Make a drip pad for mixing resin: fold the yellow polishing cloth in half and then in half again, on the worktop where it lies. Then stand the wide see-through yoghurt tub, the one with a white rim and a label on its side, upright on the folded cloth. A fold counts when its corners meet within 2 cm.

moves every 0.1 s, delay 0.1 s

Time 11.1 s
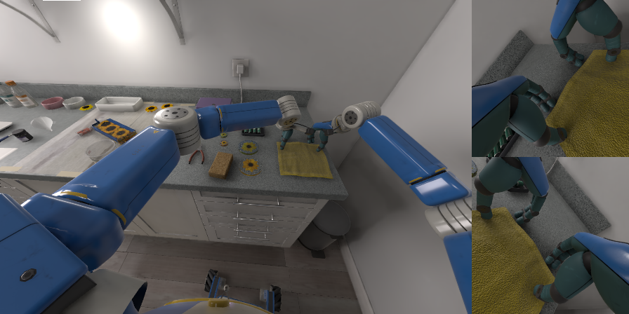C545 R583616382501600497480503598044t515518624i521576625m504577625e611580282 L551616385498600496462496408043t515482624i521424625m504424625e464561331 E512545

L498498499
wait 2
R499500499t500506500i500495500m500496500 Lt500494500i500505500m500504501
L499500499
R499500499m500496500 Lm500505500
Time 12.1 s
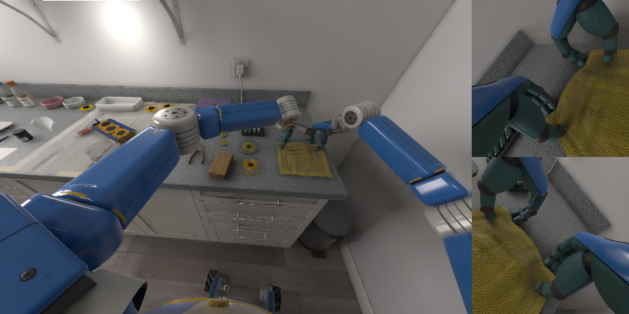C545 R583616382501600497480503598031t515524624i521569625m504571625e611580282 L550616385498600496462496408029t515476624i521431625m504431625e464561331 E512545

Rt500503500i500495500m500496500 Lt500497500i500505500m500504500
Rt500504500m500496500 Lt500496500i500505500m500505500
Rt500504500i500495500m500496500 Lt500496500i500505500
Rt500504500i500495500m500496500 Lt500496500i500505500m500504500
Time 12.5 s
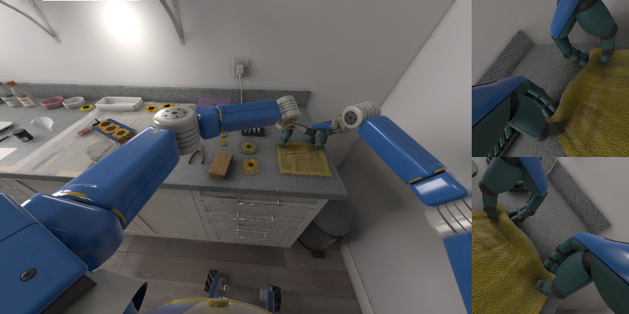C545 R583616382501600497480503598023t515527624i521564625m504566625e611580282 L550616385498600496462496408020t515472624i521437625m504436625e464562331 E512545

Rt500504500i500495500m500496500 Lt500496500i500505500m500505500
Rt500505500i500495500m500496500 Lt500495500i500506500
Rt500505500i500495500m500496500 Lt500495500i500506500m500505500
Rt500505500i500495500m500496500 Lt500495500i500506500m500505500
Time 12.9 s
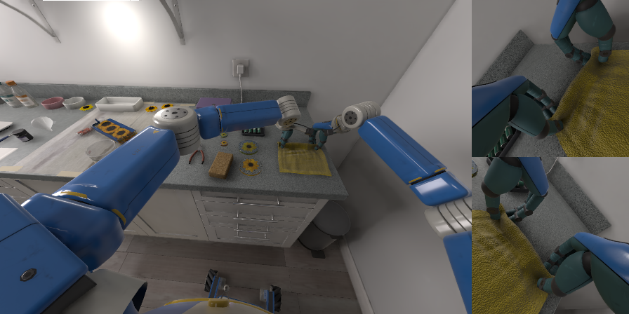C545 R583616382501600497480503598014t515531624i521559625m504561625e611580282 L550616385498600496462496408011t515468624i521443626m504442625e464561331 E512545

Rt500505500i500494500m500496500 Lt500495500i500506499m500505500
Rt500506500i500494500m500496500 Lt500494500i500507499m500505500
R499499499t501506499i500494499m500496500 L499498499t500493499i500507498m500505499
R499491498502500500500t501507499i500493498m500495500 L498490498502500500500t500497499m500506499
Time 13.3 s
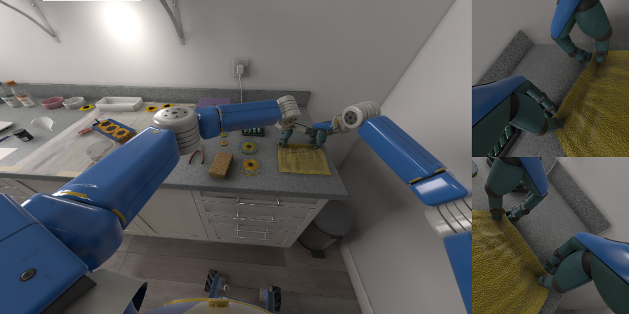C545 R583616382501600497480503598005t515535625i521554626m504556625e611580282 L550616385499600496462496408004t515466625i521447626m504446626e464561331 E512545

R499481495504500499500t501503499m500495500 L498481495505500499500i499503499m500507499
R499473488509500499500i499497499m500495500 L498474489509499499500t502480494i498511496m500506497e490484503
R498472480512500499500i499497499m500494499e520497475 L498472481512500499500t504466486i497520491m501509494e488484503
R498478473515500498500t500505499i499497499m500498499e513497484 L498477473514500499500t506455477i497528485m501512491e487489502
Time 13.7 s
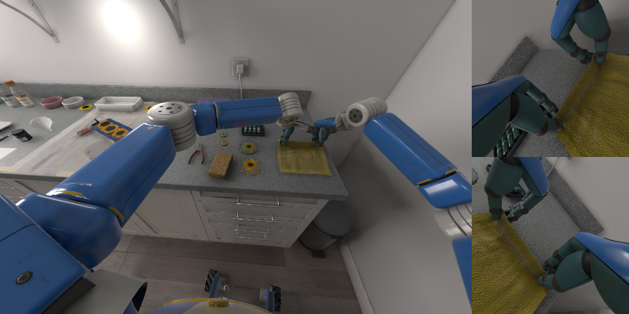C545 R583609380501600503480497598003t515534625i522552626m504553626e615579278 L550609382499600503462503408003t515466625i521448626m504450626e461557331 E512545

R498483470516500498500t502519494i499487495m500495497e521504462 L498484470516499498500m501514491
R498492470515499499500t504533486i497478490m501490494 L497492471514499498500
R498495474512499500500t506542478i496471485m501486492 L498495475512500499500
R498497485507499500500 L499496485507500499500
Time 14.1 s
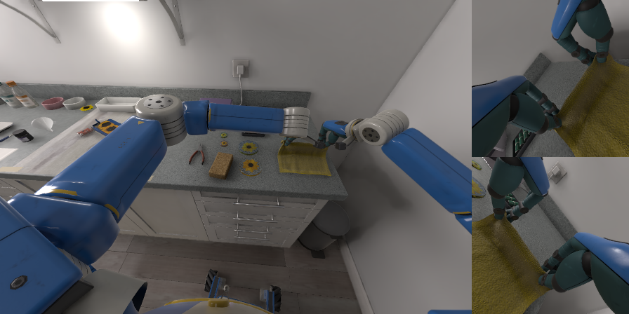C545 R583604369504597525479476595001t515536625i523552626m504552626e624581263 L550603372501597525463524410000t515463625i521448626m506448626e456555333 E512545

R498499494m500485492
Ri496472485 L498499500
hold
hold
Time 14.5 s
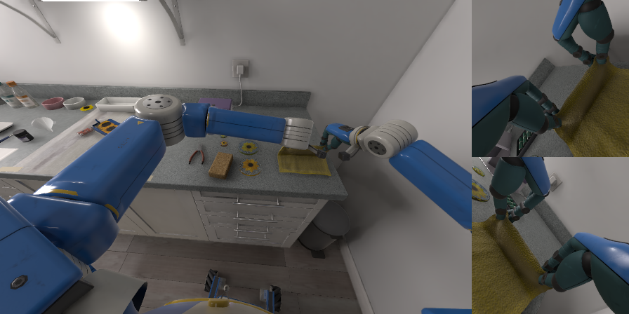C545 R582603366504595531479470593000t515536625i522551626m506551626e626583257 L550603369502595531463530412000t515463625i521448626m506448626e455555333 E512545

hold
R498501488504500499500 L498501488504500500500
R497504477508501499500 L498505477509500500500
R497511470512500499500 L498511470513500499500
